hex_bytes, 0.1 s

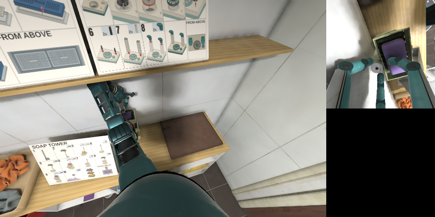R -259 557 490, 0 100 0, -53 0 -85, 42, tips 0 -29 152, 25 15 153, -25 15 153. Base. Head 1 49. Camera 1678, 0 75 66, 100 0 0

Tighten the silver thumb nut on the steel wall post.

7FC7FE80F800800800B73800800800800800800800800800800800800800800
